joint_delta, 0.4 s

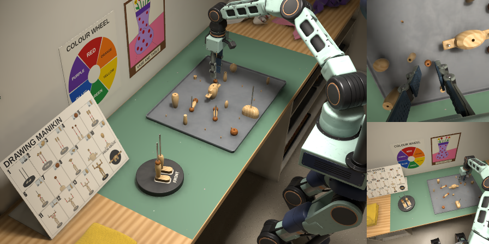R joints 42 69 40 59 -41 66 -5, 625 -263 69, -1 0 -100, 0 100 0, 35. Torso joints 330. Base. Camera -173 1364 1339, 38 -65 -65, -86 -51 0

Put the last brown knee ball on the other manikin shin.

R498512493501497484502500
